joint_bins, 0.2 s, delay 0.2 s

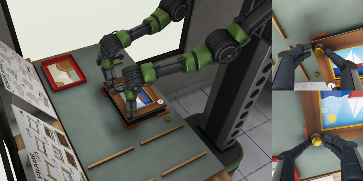R joints -8 27 58 -31 -90 -80, 619 -182 959, 0 15 -99, 1 99 15, 30, tips 0 -24 145, 12 23 147, -12 23 147. L joints -16 34 46 31 -86 78, 619 35 959, 6 14 -99, -40 -90 -16, 31, tips 0 25 146, 12 -23 147, -12 -24 147. Torso joints 835. Base. Camera 1028 716 1886, -38 -60 -71, -87 49 5

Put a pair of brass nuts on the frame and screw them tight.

132 120 139 162 162 36 62 128 128 128 128 128 128 128 128 128 124 120 140 94 161 223 64 128 128 128 128 128 128 128 128 128 128 128 128 128
